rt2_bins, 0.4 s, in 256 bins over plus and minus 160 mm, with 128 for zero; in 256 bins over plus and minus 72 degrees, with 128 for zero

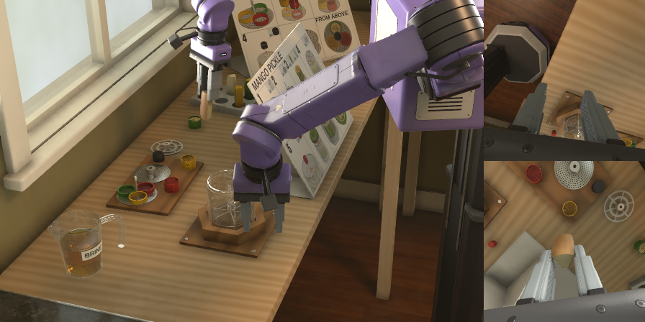R 493 -167 202, 9 1 -100, 56 -82 4, 28. L 400 334 167, -2 -21 -98, 99 -12 1, 46. Base. Camera 466 1516 944, -2 -88 -48, -100 4 -3

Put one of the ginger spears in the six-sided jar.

0 124 215 138 131 127 158 189 128 128 128 128 128 128 131 128 128 128
